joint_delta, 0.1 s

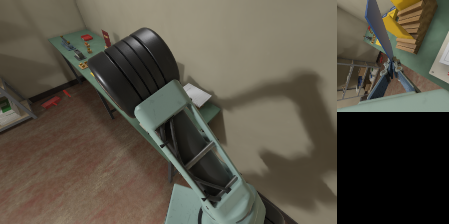R joints -70 41 -21 115 -4 -32 65, 461 523 214, 58 63 -52, 26 -75 -61, 1. Torso joints 426. Base. Head 16 50. Camera -6 156 758, 62 18 -77, 28 -96 0

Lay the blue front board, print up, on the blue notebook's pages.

R462498490537609458512499 B500500500 E500500
